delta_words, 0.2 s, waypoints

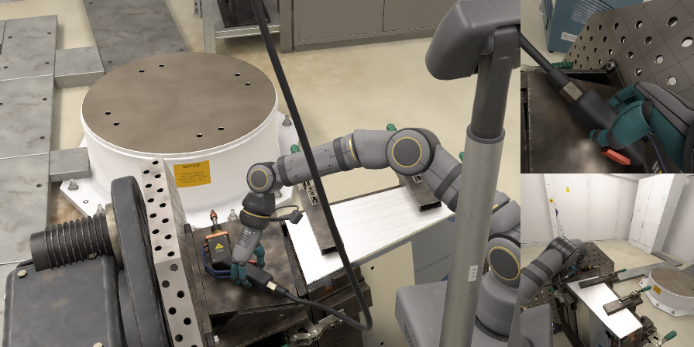R -56 1246 1333, 14 99 4, -66 13 -74, 28, tips 13 18 104, 17 58 105, 3 59 105. Camera 2075, -2 59 81, 100 3 0

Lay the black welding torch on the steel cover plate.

R left 1 up 11 away 1 cw 1 close 15t503531489i500477492m500488496
